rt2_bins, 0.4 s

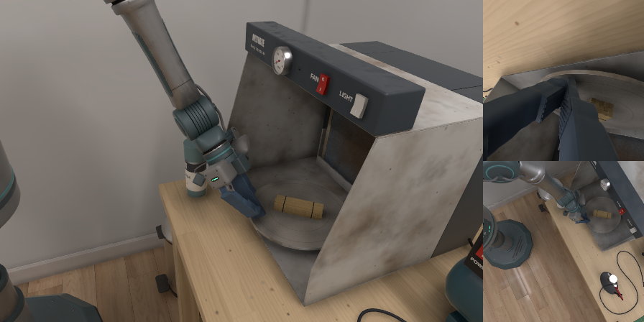R 687 266 46, 63 -7 -77, -1 99 -10, 0. Camera 854 -285 554, -30 79 -54, 92 38 4

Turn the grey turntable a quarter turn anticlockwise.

0 141 116 128 128 128 128 255
